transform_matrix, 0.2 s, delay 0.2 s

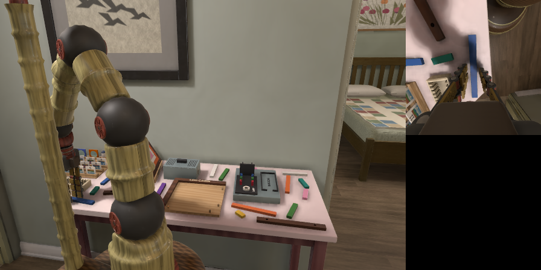R 213 475 25, 0 -1 -100, -99 -15 0, 30. Base. Camera -419 -391 596, 85 41 -33, 43 -90 -1
matrix: 0.154 -0.988 -0.001 0.213 -0.988 -0.154 -0.009 0.475 0.008 0.002 -1.000 0.025; gripper: 0.030
base: 0.000 0.000 0.000

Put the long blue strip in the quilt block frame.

matrix: 0.154 -0.988 0.000 0.213 -0.988 -0.154 -0.006 0.475 0.006 0.001 -1.000 0.023
